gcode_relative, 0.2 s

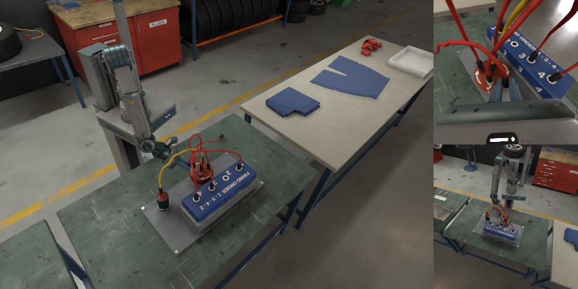R 518 -126 183, 65 39 -66, 64 -75 18, 14. Base. Camera 1021 -712 1117, -36 60 -71, 84 54 4

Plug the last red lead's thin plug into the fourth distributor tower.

G91 G1 X15.8 Y9.4 Z2.2 A7.5 B0.7 C0.3 S0.2
